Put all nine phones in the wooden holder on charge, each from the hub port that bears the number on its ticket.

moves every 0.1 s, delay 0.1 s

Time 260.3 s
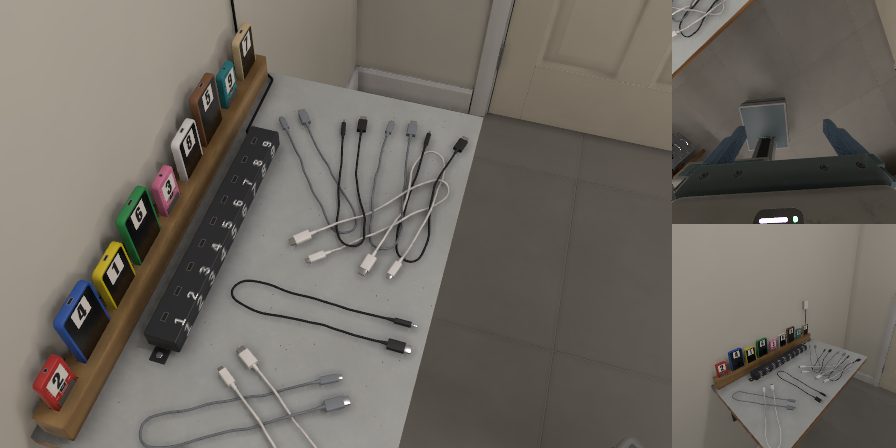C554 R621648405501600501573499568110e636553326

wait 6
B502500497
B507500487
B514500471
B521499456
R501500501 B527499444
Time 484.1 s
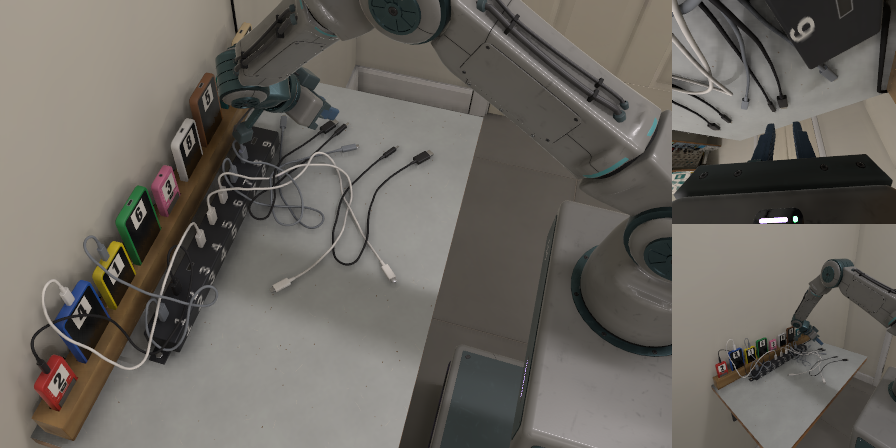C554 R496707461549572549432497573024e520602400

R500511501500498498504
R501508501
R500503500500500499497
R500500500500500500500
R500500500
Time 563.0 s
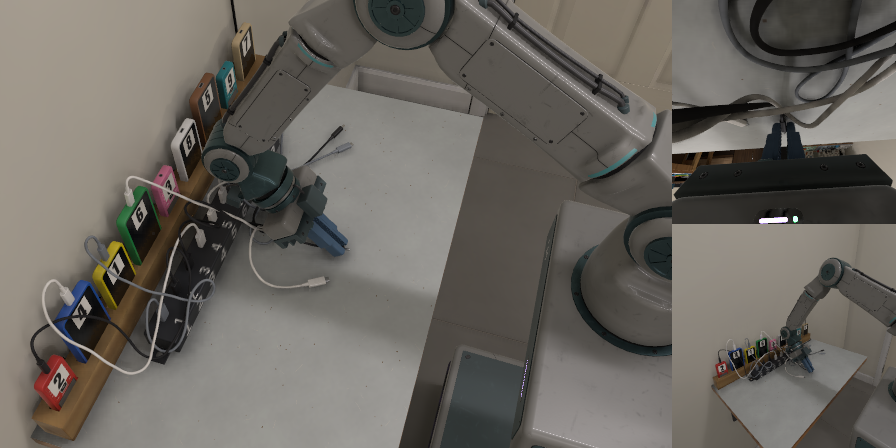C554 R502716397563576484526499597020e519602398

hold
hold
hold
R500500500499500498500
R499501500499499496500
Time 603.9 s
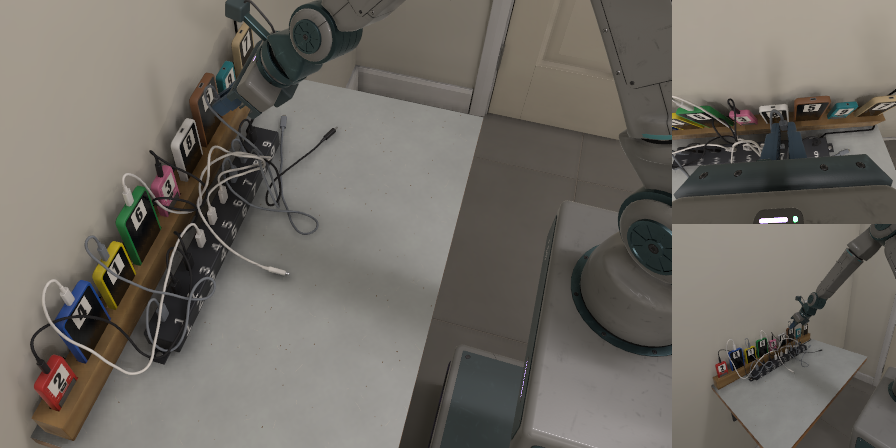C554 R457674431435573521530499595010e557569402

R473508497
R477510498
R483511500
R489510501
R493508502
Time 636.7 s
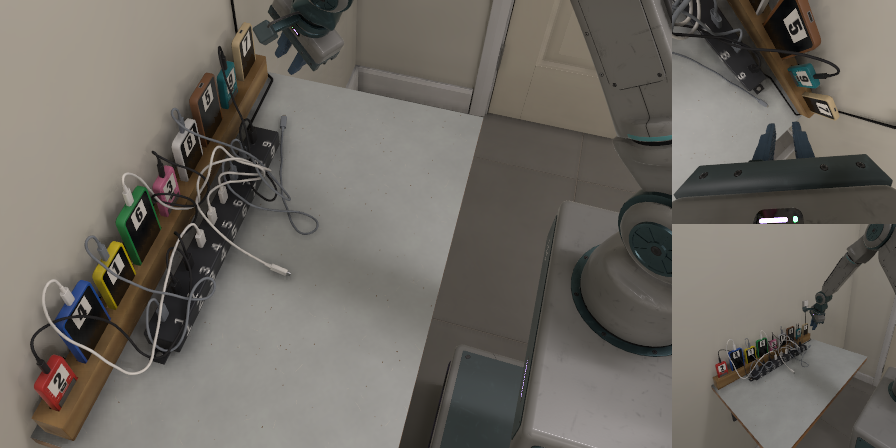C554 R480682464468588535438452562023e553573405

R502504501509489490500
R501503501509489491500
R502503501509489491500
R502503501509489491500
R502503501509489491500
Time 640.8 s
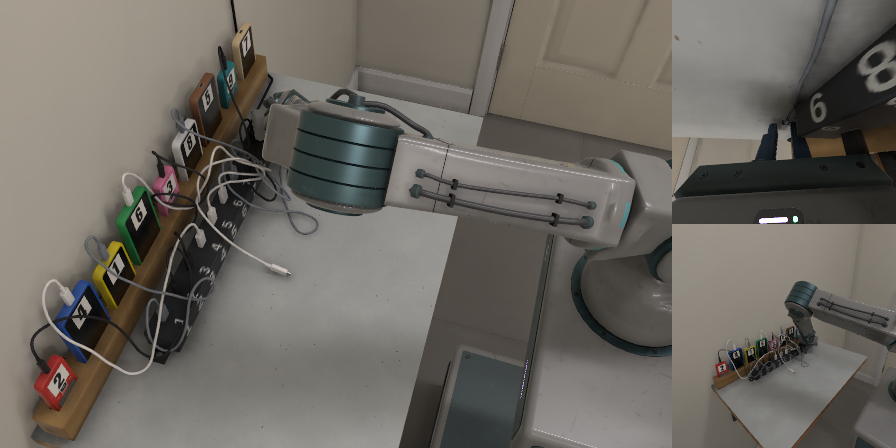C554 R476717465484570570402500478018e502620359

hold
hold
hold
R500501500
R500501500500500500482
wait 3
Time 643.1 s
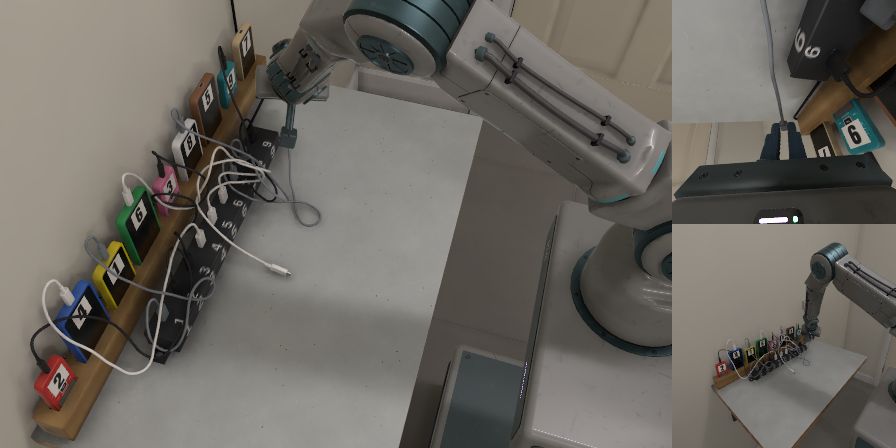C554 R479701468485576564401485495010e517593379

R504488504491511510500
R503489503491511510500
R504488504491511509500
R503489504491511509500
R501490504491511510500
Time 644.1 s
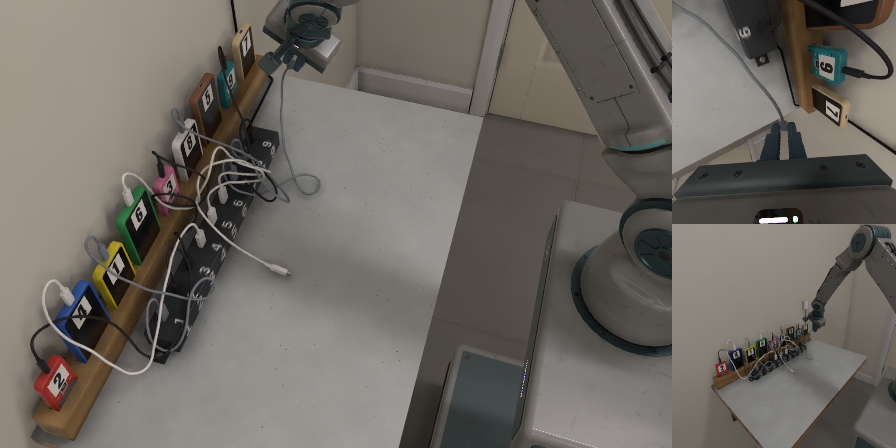C554 R482690472479587544420458544010e543579404

R499492503491511509500
R500492504491511509500
R500492503491511510500
R500491503491511510500
R499491503492511509500
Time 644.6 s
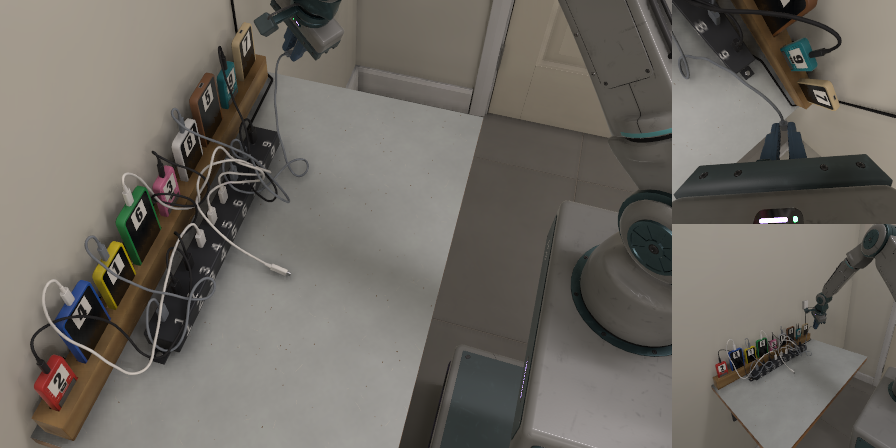C554 R482685474471589535440455566010e552578411

R498491503492511509500
R499492503491511510500
R499492504491511510500
R498492504491511509500
R496493504491511509500
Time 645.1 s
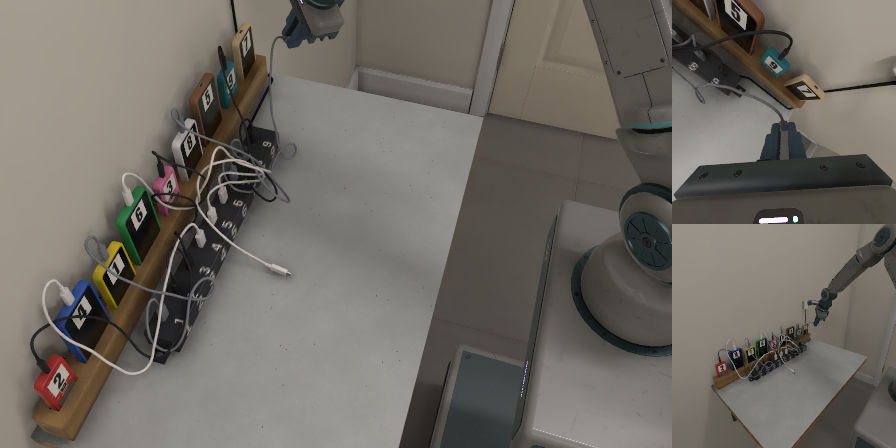C554 R481681476462588528464458583010e560578416

R495494504491511510500
R494495504492511510500
R493495503492511509500
R493495503491511509500
R493495505491511510500
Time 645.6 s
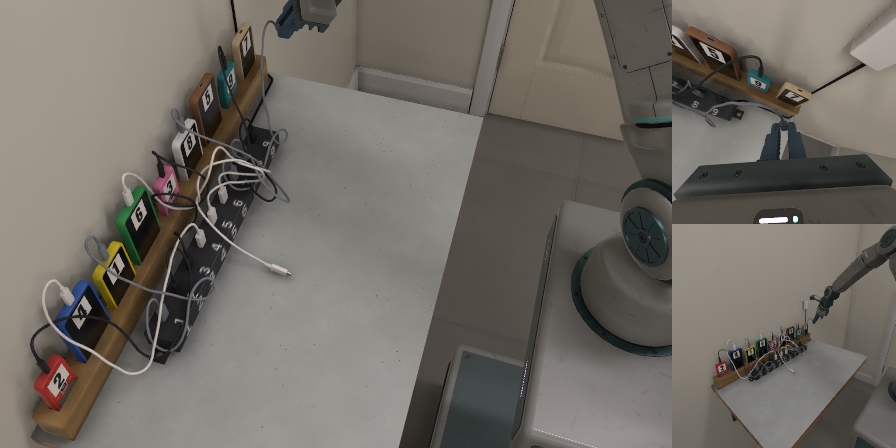C554 R478677478452585523490469594010e565580421

R493496505492511510500
R493496504492511510500
R493496504491512510500
R494495505491511509500
R493495505492511509500
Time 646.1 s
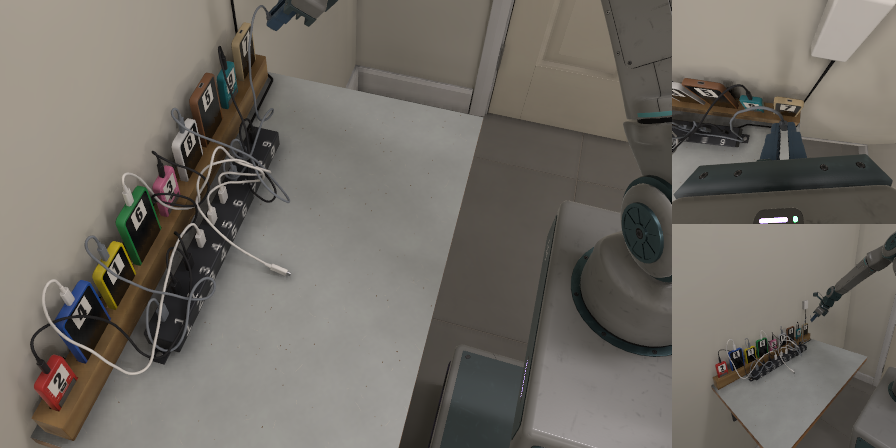C554 R474675481442578521515485598010e570582426

R491496505492510509500
R486500507494508507500
R479503510496505505500
R476509509
R480511508500501501500
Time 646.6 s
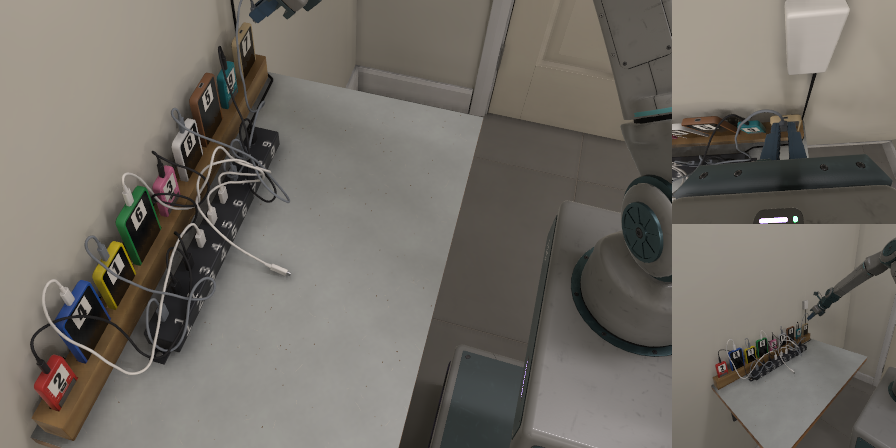C554 R467675485435573521530499595010e569587430

R486511505
R491509503
R496505502
hold
hold
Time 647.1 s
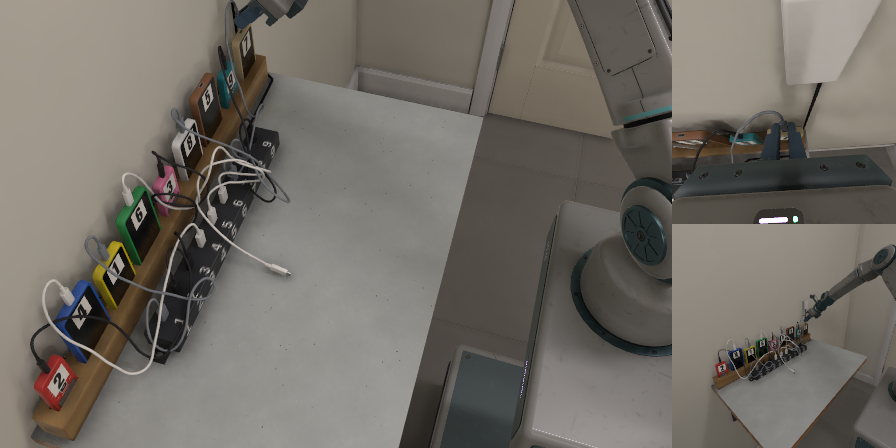C554 R461680487435573522530499595010e563594432

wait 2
R500501500
R500502499
R500503499
R500503499
R500504500
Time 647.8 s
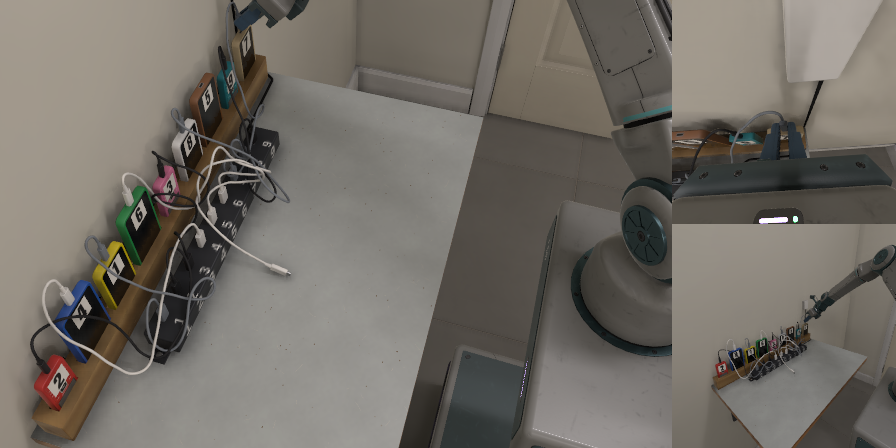C554 R461681487435573522530499595010e563594432

R500504500
R500504500
R500504500
hold
hold
hold
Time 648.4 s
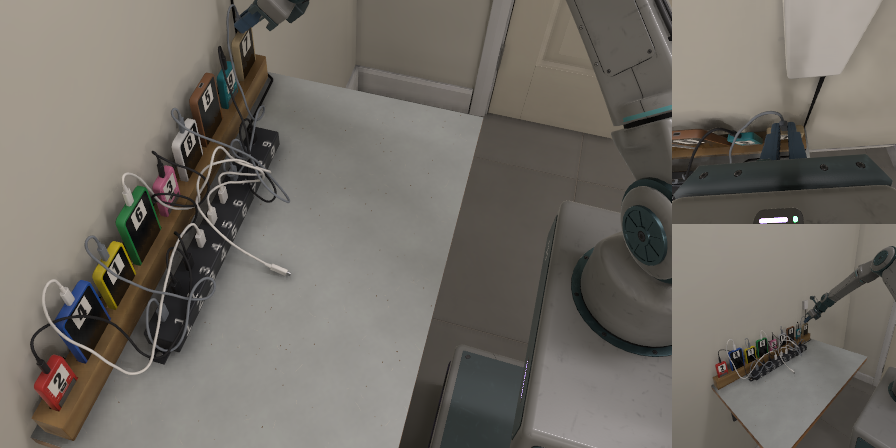C554 R461682487435572522530499595010e563595433

hold
hold
hold
R500504500
R500505500
R500505500
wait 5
R501506499
R501507499
R501508499
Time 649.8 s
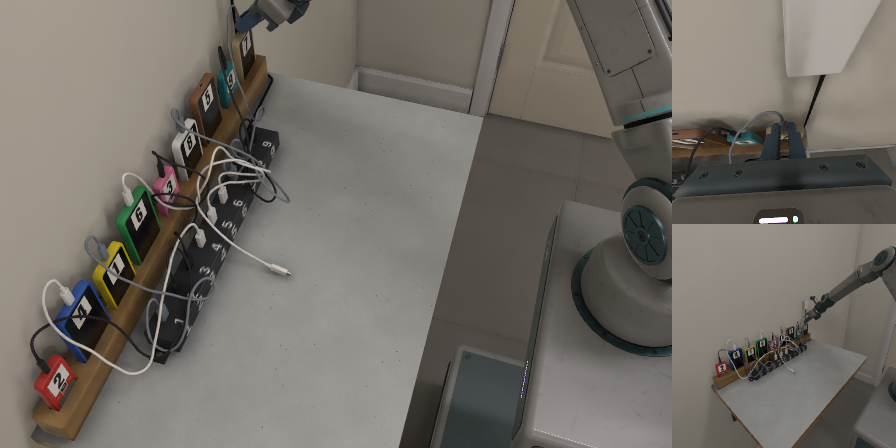C554 R461682487434572522531498595010e563595433

R501509500
hold
R501506499499500498500
hold
hold
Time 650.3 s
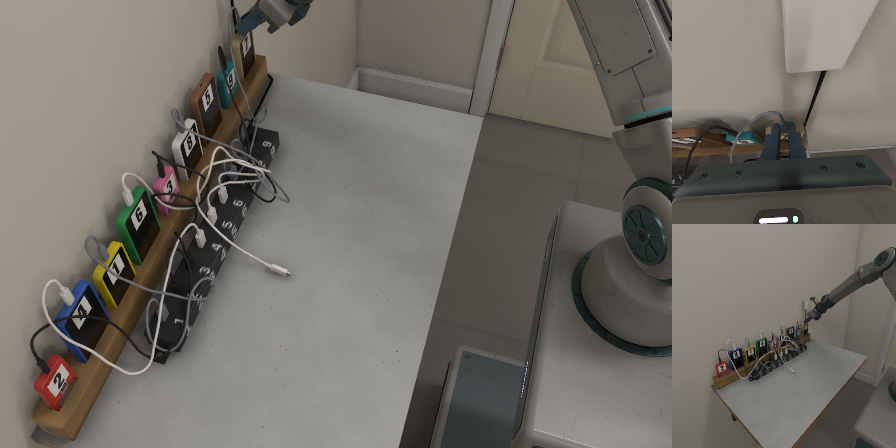C554 R461683487434572522531498595010e563596434

hold
R500504499
R500503499
R500501499
R500500499
hold
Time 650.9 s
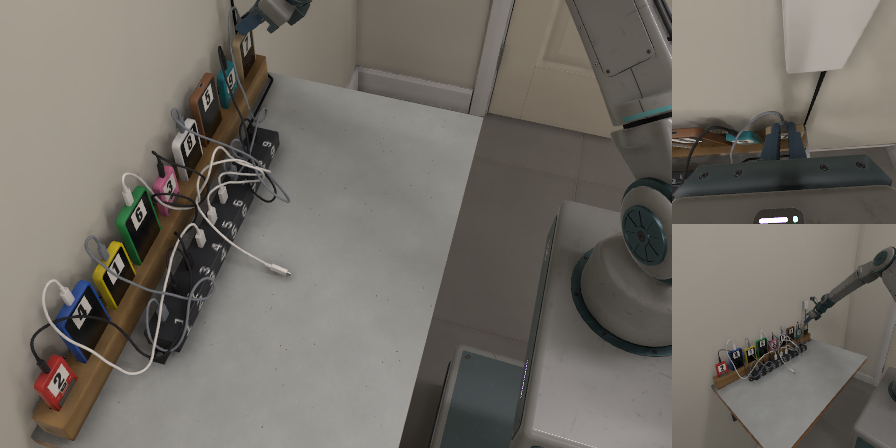C554 R461683487435573522531498595010e563595433

hold
R500500500
hold
hold
R500499500
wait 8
R500500500500500500514
R500500500500500500509
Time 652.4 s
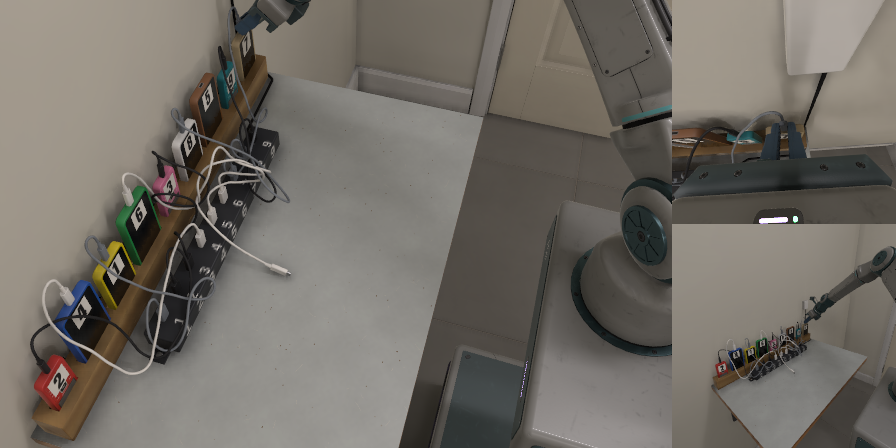C554 R461683487435573522530499595010e562595433

hold
hold
hold
hold
R507495498
R515489495500500499505
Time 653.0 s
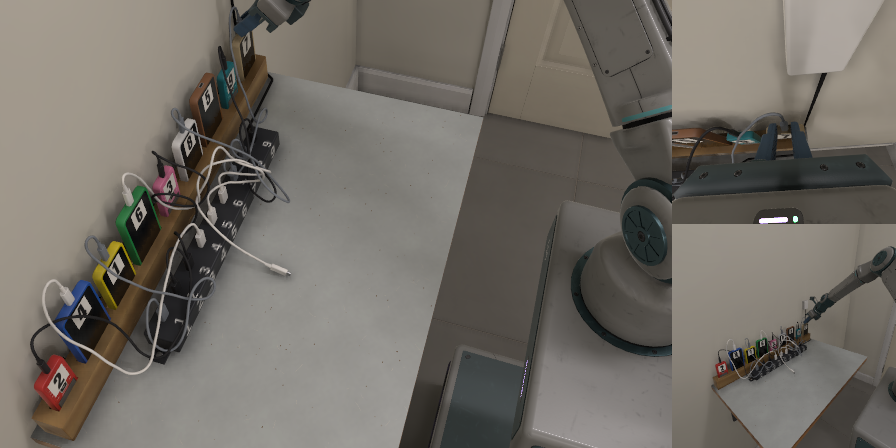C554 R461683486435573522530499595019e562595433

R526484491499500497500
R533482487498500494500
R536483484496500490500
R536486481495500486500
R531492475495499484500
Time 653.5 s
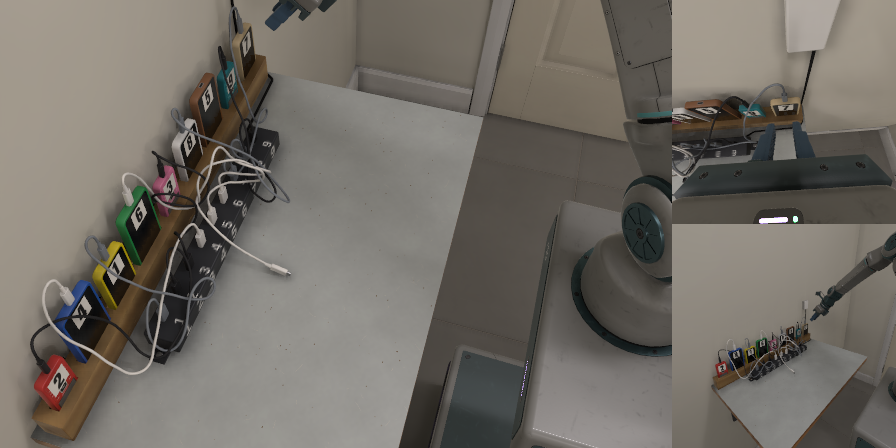C554 R477674480444581519531499595024e569583426

R525497469495500484500
R519500464495500484500
R514503460495500484500
R513504457495500484500
R513504456495500485500
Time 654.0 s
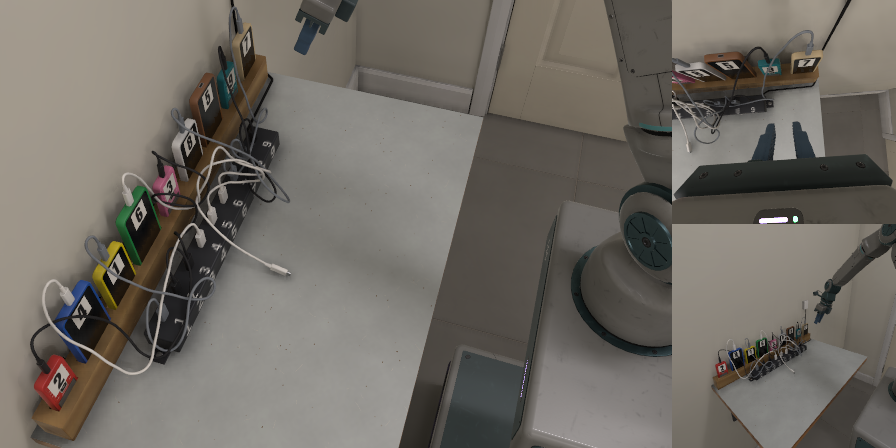C554 R488674462469595511530499595024e564571410

R511504456496500486500
R507506457497500488500
R502508457497500492500
R498508457498499494500
R496508458499499495500
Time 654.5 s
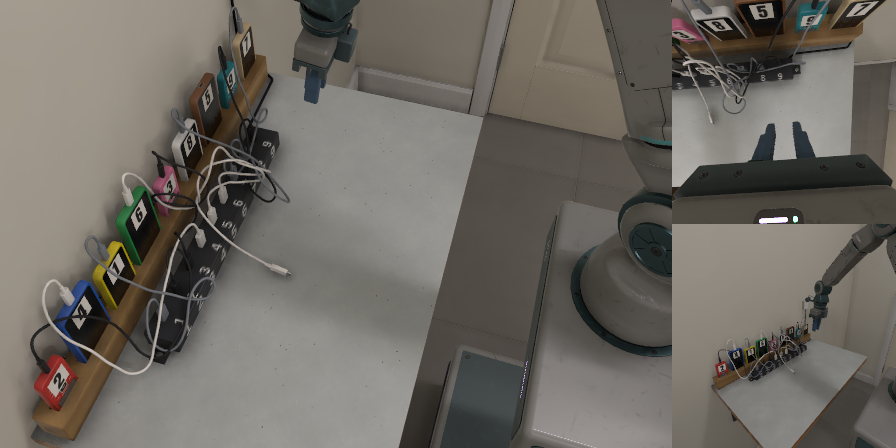C554 R492677438489599505530499595024e558566398

R494508458498500495500
R494508459498500496500
R495508460499500496500
R495508463499500496500
R495507468498500497500
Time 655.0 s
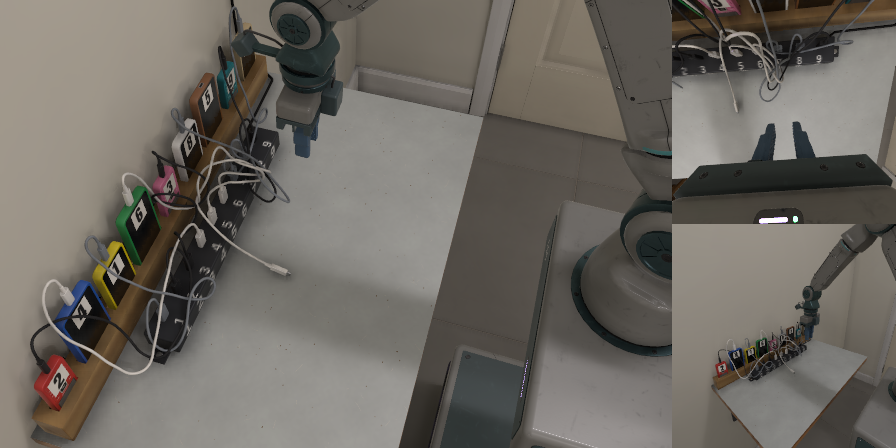C554 R489681416497600503529498596024e553565389

R496505478499500498500
R498503485499500498500
R499502492
hold
R500500500
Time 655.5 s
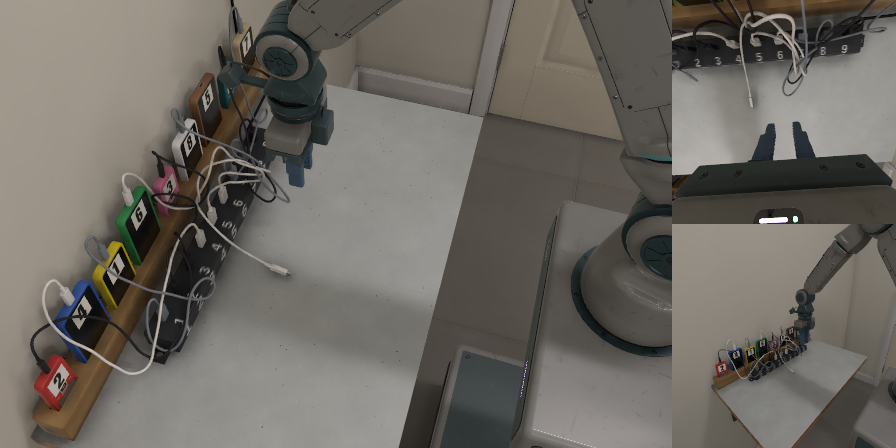C554 R488683407501600501529499596024e549566386

hold
R500500499
R498503496499500497500
R496507491498500493503
R494512485497500490500
R493515481497500487494
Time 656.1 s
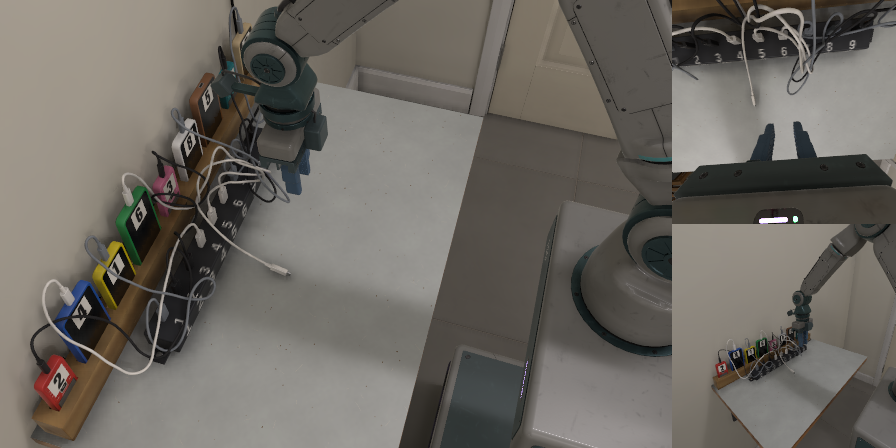C554 R486685404508600499529499596027e546568386

R493516480496500485500
R492516480495500485500
R493517481495500486500
R494520483496500486500
R494524486496500485500
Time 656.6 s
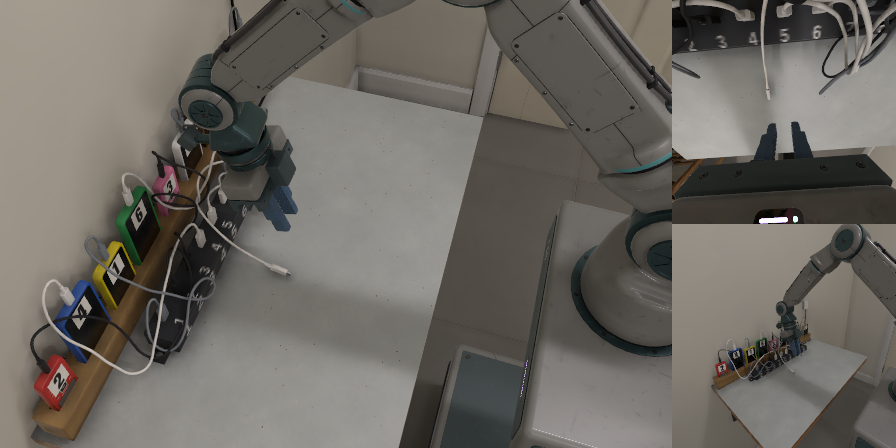C554 R482694393534594491529499596020e530581387

R493528490496500486503
R494530492496500487500
R496530493496500488496
R497528495497500492500
R498524498498500496500
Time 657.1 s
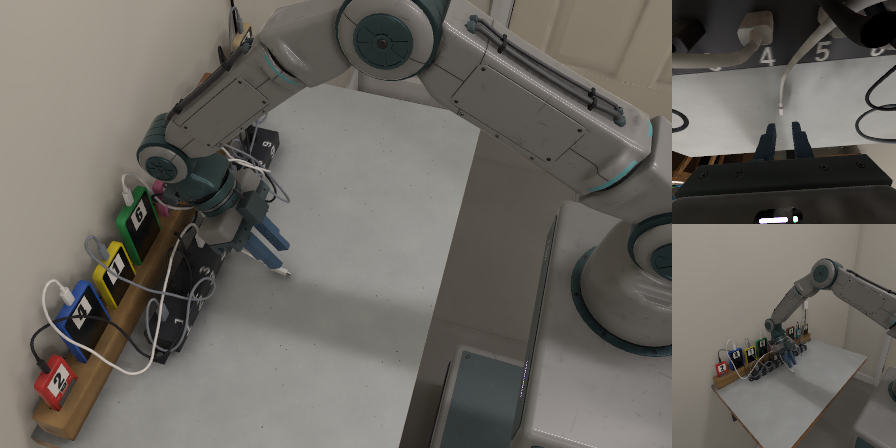C554 R479710388556581484528499596019e514603388

R499517500499500498500
R500512500
R500506500
hold
R500500500
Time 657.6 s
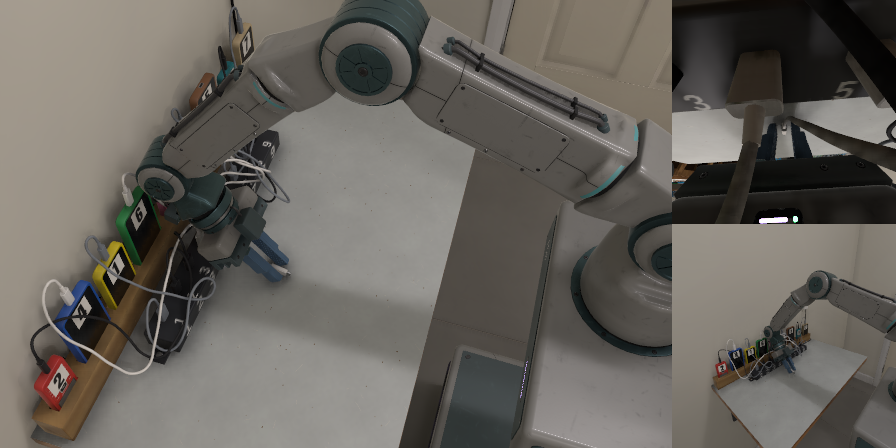C554 R479717388558580483528499596019e510612389

hold
R500500500500500500480
hold
hold
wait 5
R500500498500501500500
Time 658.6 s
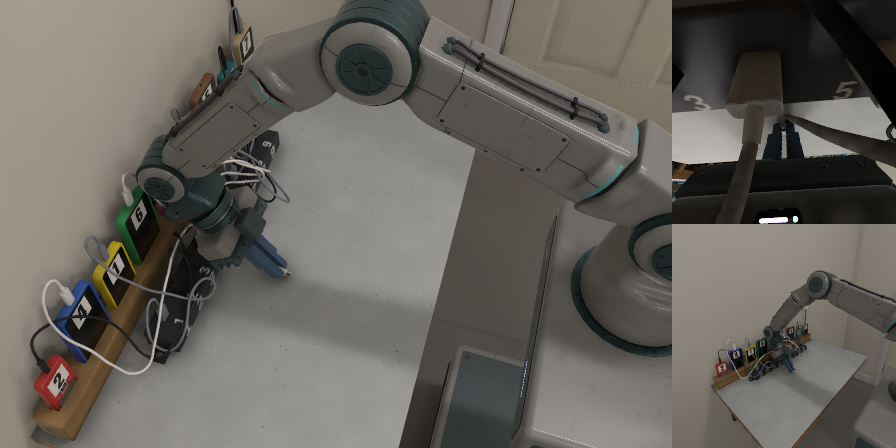C554 R479717388558580483528499596006e510612389

R501499496500503500500
R501499494500505500500
R501499494500505500500
R501499494500505500500
R501498494500505500500
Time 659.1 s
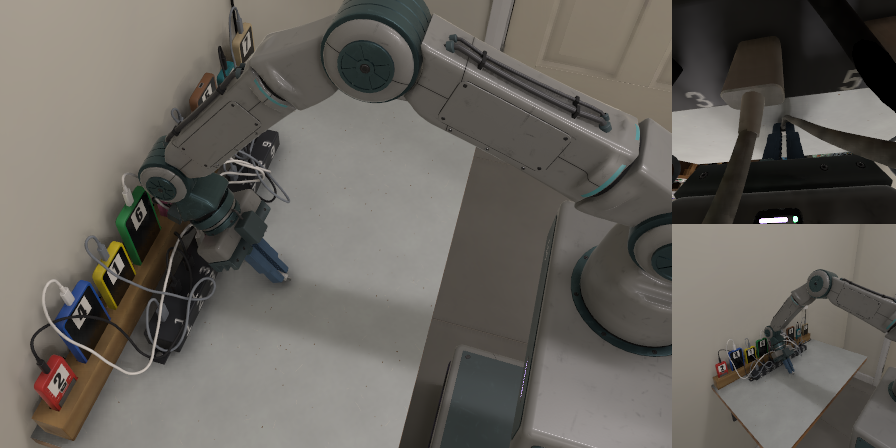C554 R479717385557580480535499594006e511611389

R502498494500505500500
R502499493500505500500
R502500494500505500500
R501499494500504500500
R501499494500504500500
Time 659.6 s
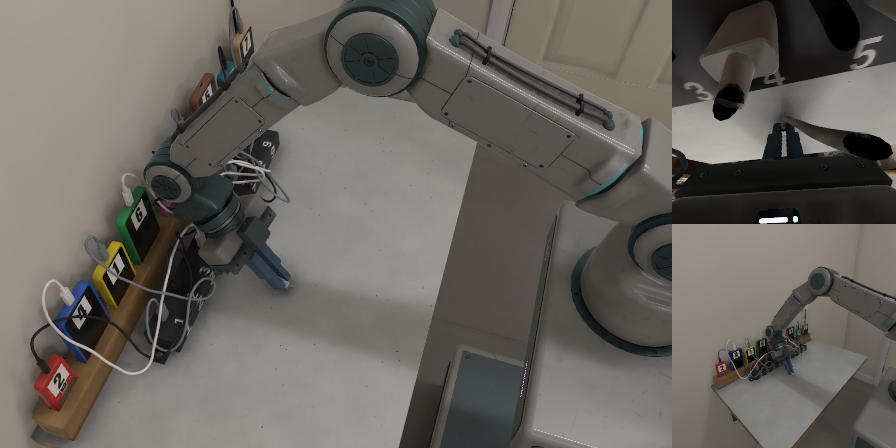C554 R480716382555580475543499590006e511609389

R501499494500505500500
R501499494500505500500e502498504
R500499494500505500500
R501499494500505500500
R501499493500505500500
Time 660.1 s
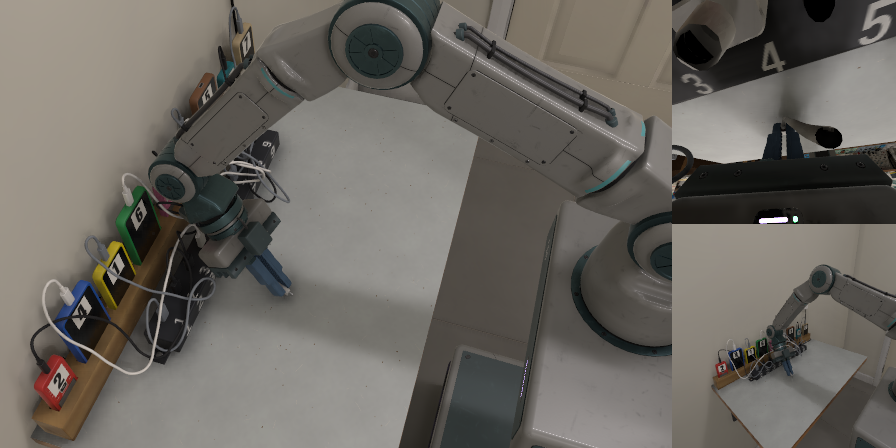C554 R480716379552580470551499586006e512607390

R501499494500504500500
R501500494500504500500
R501500494500505500500
R500500494500505500500
R499500494500504500500
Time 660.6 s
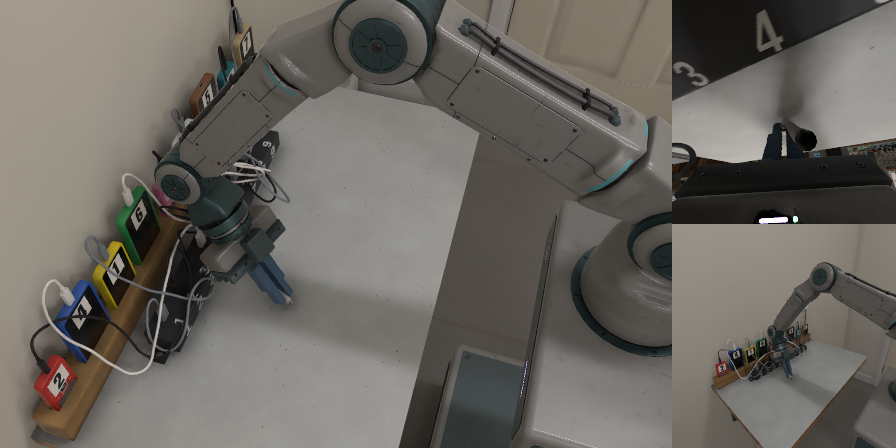C554 R481715375550580466559498581006e513606390

R499500494499504500500
R499500494500504500500
R499500494500505500500
R500500493500505500500
R500500494500504500500
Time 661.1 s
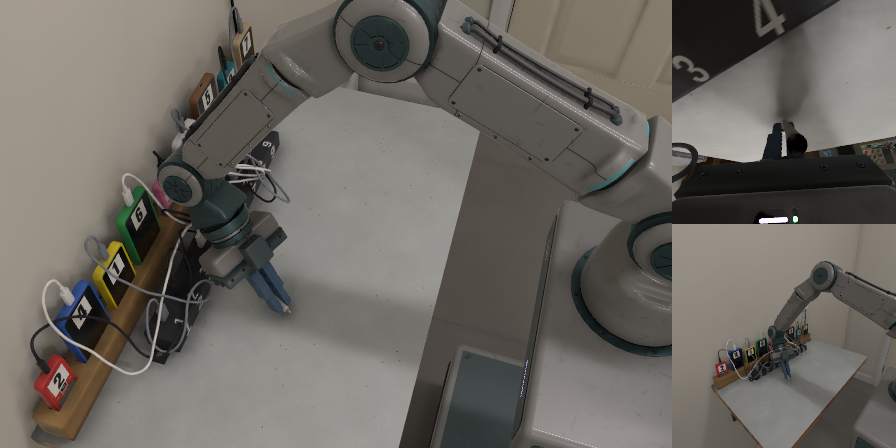C554 R480716372547580461565499576006e514605390

R499500494500504500500
R499501493500504500500
R500501493500504500500
R500500494500505500500
R500500494500505500500
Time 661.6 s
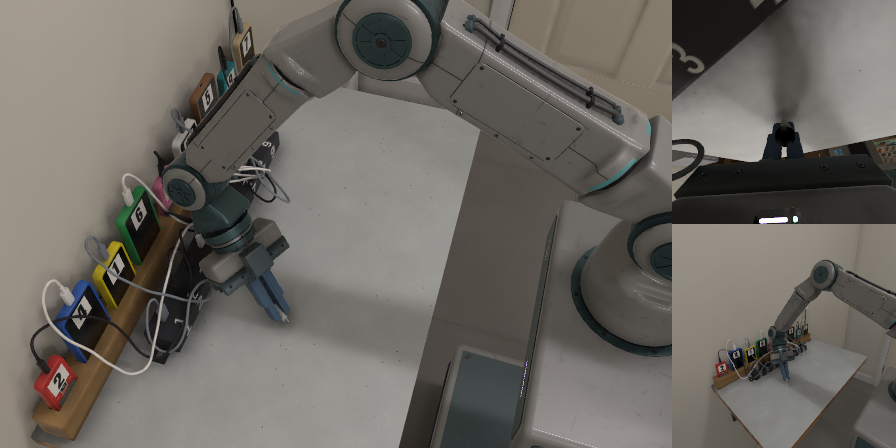C554 R480716368544580458571498570006e514604389

R500500494500504500500
R500501494500504500500
R500501494500504500500
R500500494499504500500
hold
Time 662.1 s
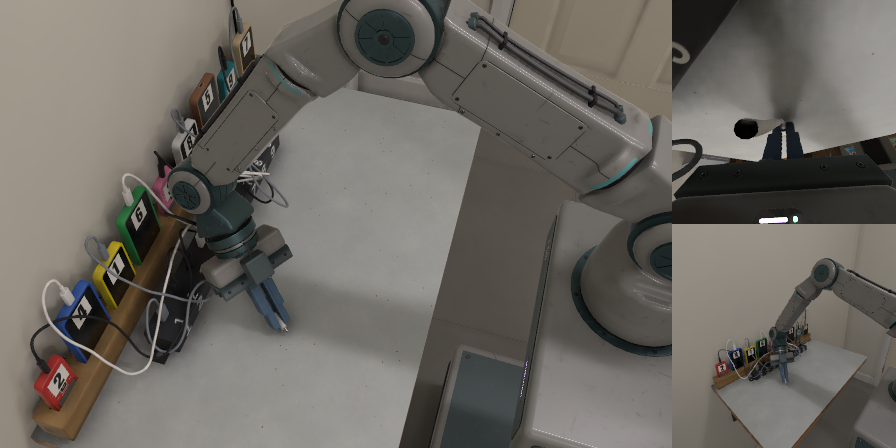C554 R480716365540580455576498564006e514603389

R500500499500501500500
hold
hold
hold
R500500500500500500514
R500500500500500500513
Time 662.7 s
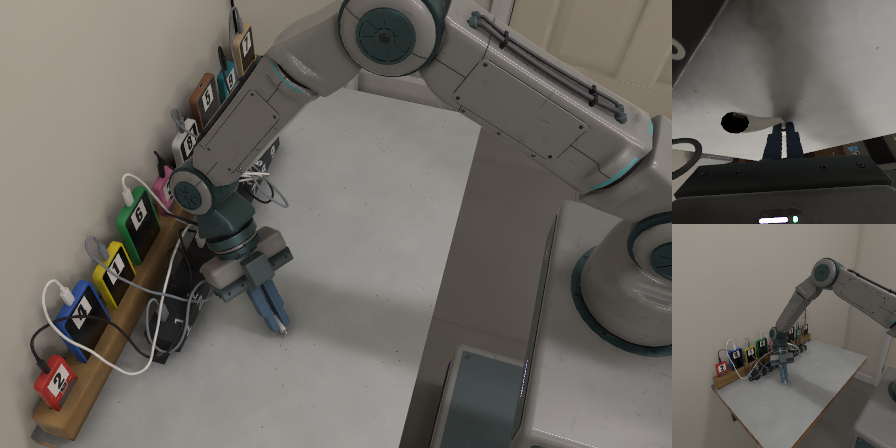C554 R480716365539580454577498563008e515602389

R500501500
hold
R500500500
hold
hold
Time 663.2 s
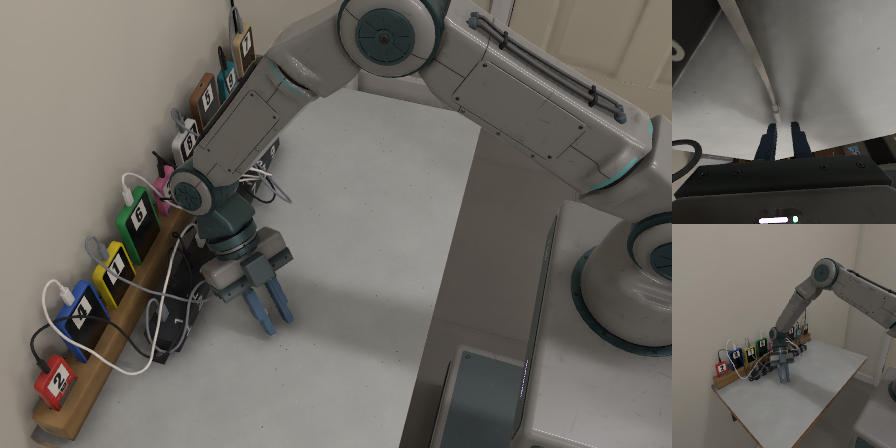C554 R480716365539580454577498563019e515603389

hold
hold
hold
hold
R499496501502500503504
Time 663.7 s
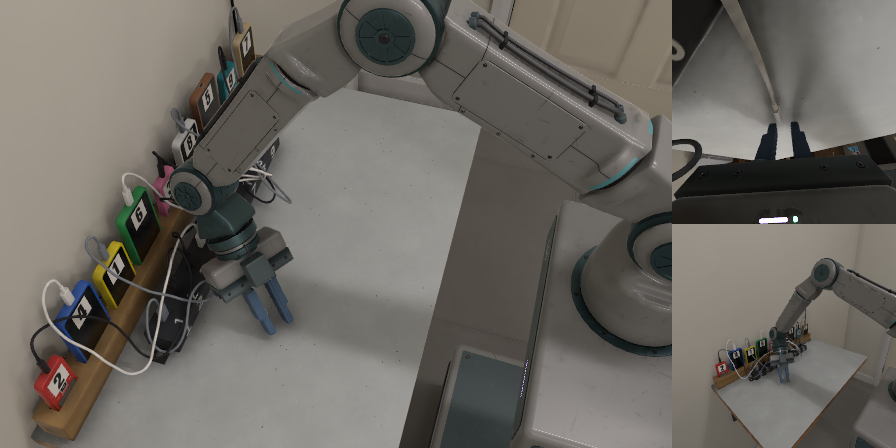C554 R480716365539580454577498563019e515603389

R498492502505499505503
R496489503509499507500
R494490506511498509500
R492493509511498510500
R490497510511498510500
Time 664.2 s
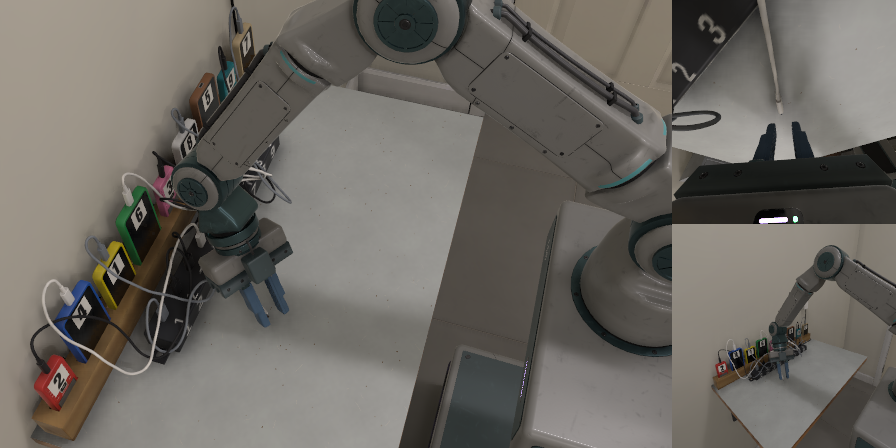C554 R478712367530589466576499565022e518594384

R489500511512498510500
R489500511512498511500
R489500511512499511500
R490500511512499510500
R490499509510499509500
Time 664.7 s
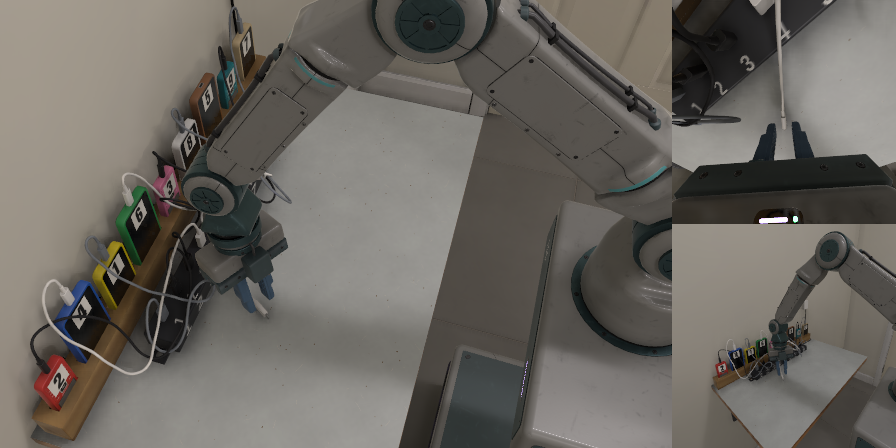C554 R472712373512599488574500567022e521587376

R492499508508499507500
R495500507507499505500
R497500504505499504500
hold
hold
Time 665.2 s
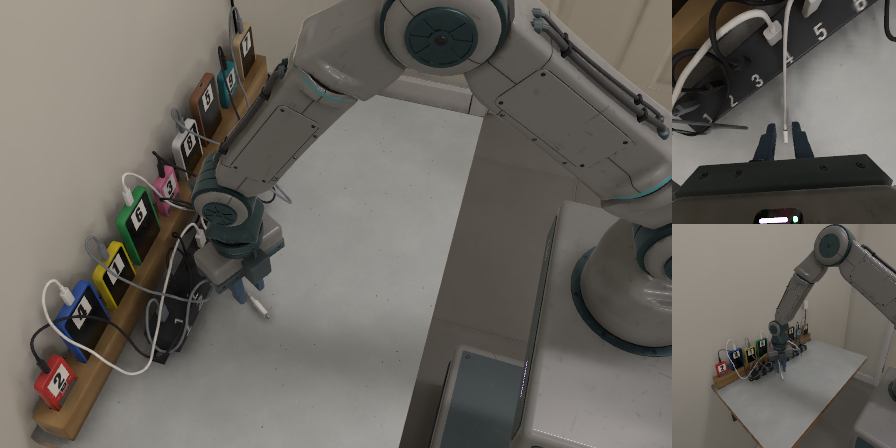C554 R469712376501600500573499568022e522584369

hold
hold
R498501502500500500503
R496503505500500500496
R493504508500501500500
R491505510
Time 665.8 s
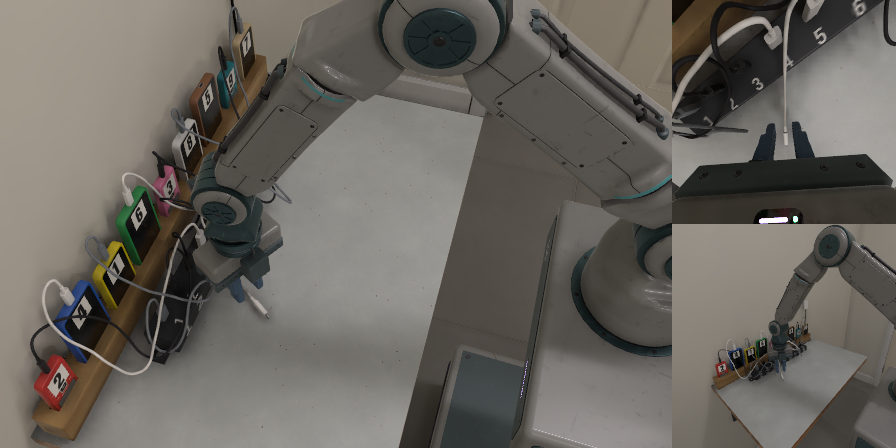C554 R468712377501600500573499568018e522584369

R491506510
R492508509500501500500
R495509506
R498509504501500500503
R499507502
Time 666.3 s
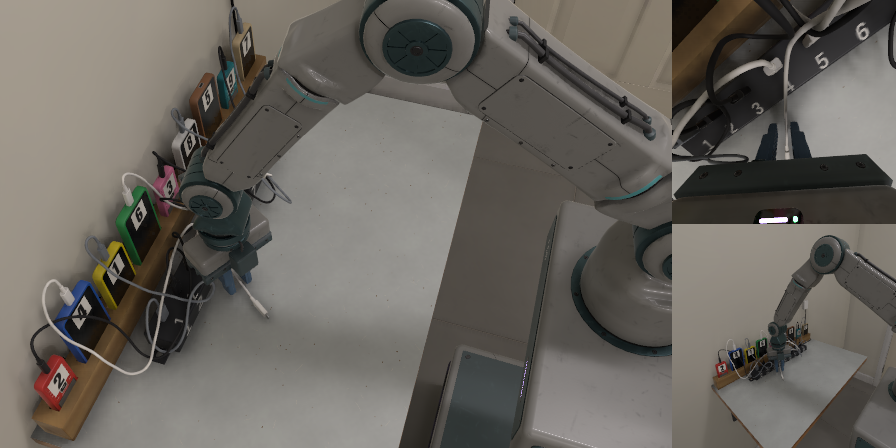C554 R464716382501600500575499567018e518589372

R498505501500500500495
hold
hold
hold
hold
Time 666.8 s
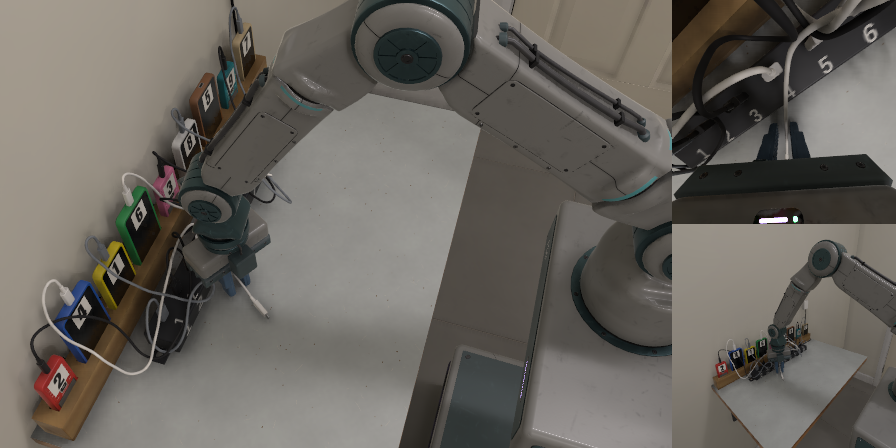C554 R463718382502600501574498567016e517591372

hold
R501500500500500500484
hold
hold
hold
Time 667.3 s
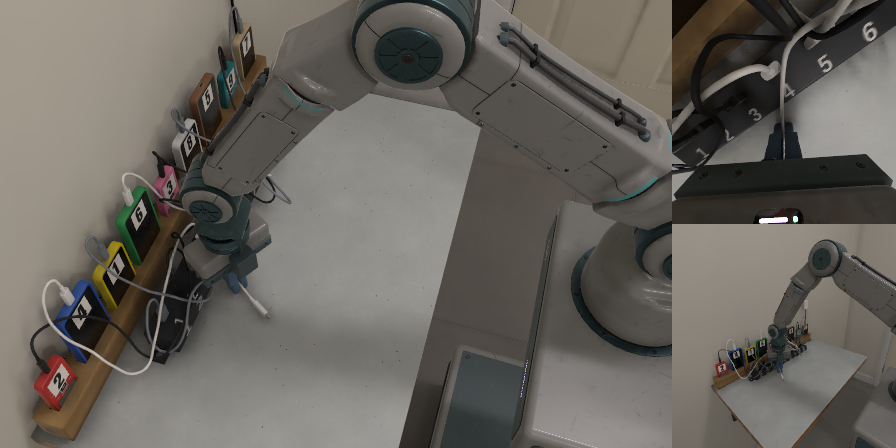C554 R463718382502600501574498567003e517591372

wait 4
R500497499498500502500
R500494499495500504500
R500491498492500506500
R499489497490500508500
R499489497489501509500
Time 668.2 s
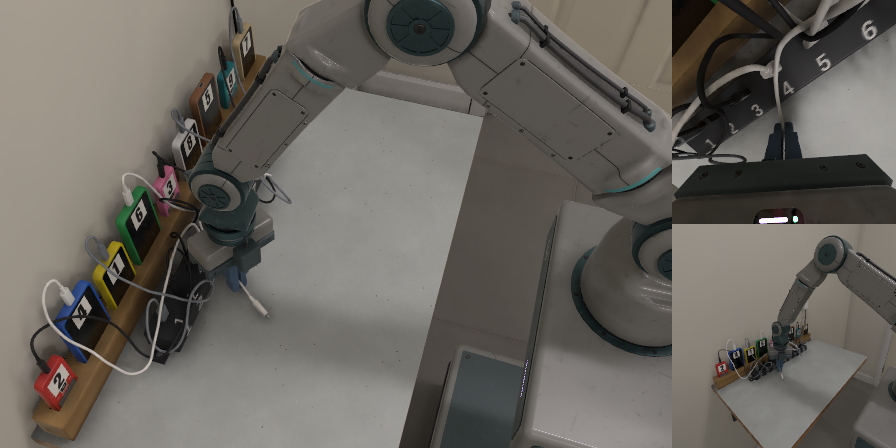C554 R463716381495600492574509567003e520589377

R499490497489501509500
R498492496489501508500
R498494496490501509500
R499495496490502509500
R499494497490502509500
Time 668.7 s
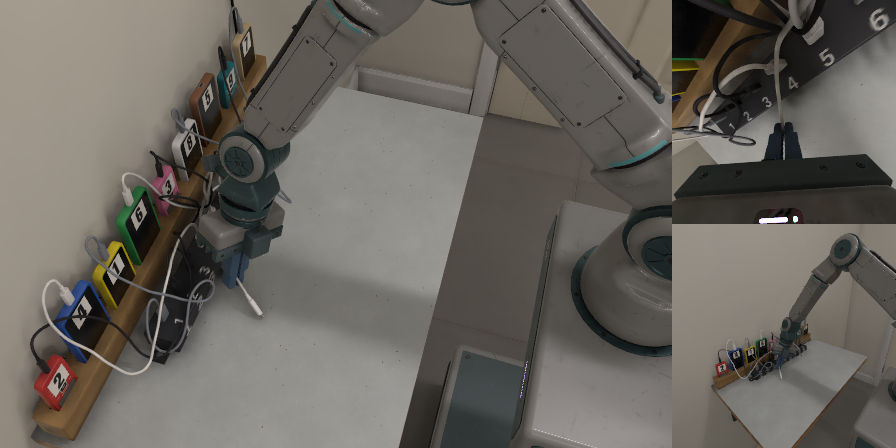C554 R462711379478594474572534561003e529587395

R498494497489502509500
R498494497489502509500
R498493497490501510500
R499494497490501510500
R499494497490502509500
